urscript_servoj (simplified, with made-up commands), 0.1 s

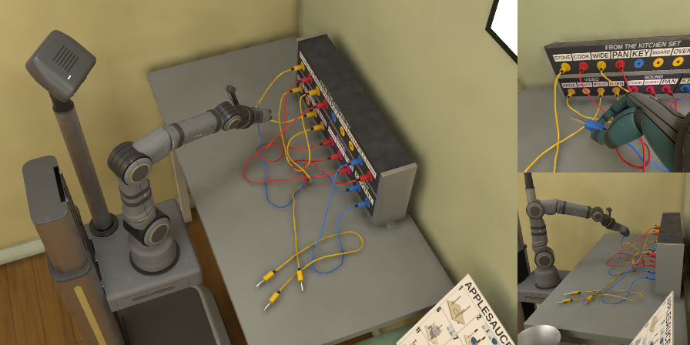R joints -27 -9 -5 114 11 26 51, 470 216 138, 13 70 -70, 93 -32 -15, 4, tips 13 27 104, 13 50 105, 6 37 55. Torso joints 390. Base. Camera 9 -1135 1580, 20 61 -77, 94 -34 -2
servoj([-0.4656, -0.1520, -0.0880, 1.9858, 0.1963, 0.4565, 0.8942])
rq_move(244)
set_thumb([0.013, 0.027, 0.104])
set_index([0.013, 0.050, 0.105])
set_middle([0.006, 0.037, 0.055])
set_torso([0.390])
set_base([0.000, 0.000, 0.0000])

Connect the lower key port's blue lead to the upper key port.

servoj([-0.3359, -0.1453, 0.0388, 1.8993, -0.1021, 0.5588, 1.3641])
rq_move(255)
set_thumb([0.013, 0.033, 0.102])
set_index([0.014, 0.044, 0.103])
